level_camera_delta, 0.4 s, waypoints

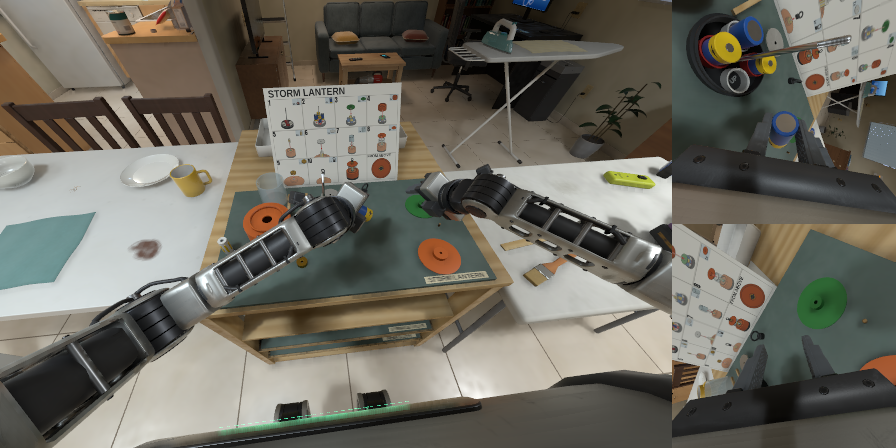R 216 410 422, -20 68 70, 76 56 -33, 49. L 40 384 360, 29 63 72, 52 -74 43, 32. Base. Head -6 51. Camera 1327, 0 78 63, 100 0 0

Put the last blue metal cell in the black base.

R518525528509493467500 L489505507507509532469 B500500500
